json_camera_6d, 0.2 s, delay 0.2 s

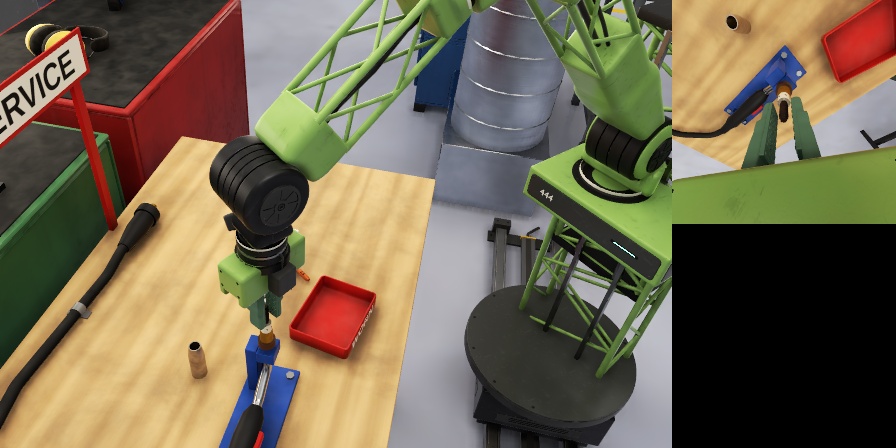R -99 135 849, -4 74 67, 66 -48 58, 19. Camera 841, 4 -75 -66
{"arm": {"position": [-0.099, 0.135, 0.849], "rotation": [-0.753, -0.463, 0.467, 0.656, -0.481, 0.581], "gripper": 0.019}}

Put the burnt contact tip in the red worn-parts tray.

{"arm": {"position": [-0.099, 0.135, 0.849], "rotation": [-0.195, -0.661, 0.724, 0.980, -0.099, 0.173], "gripper": 0.019}}
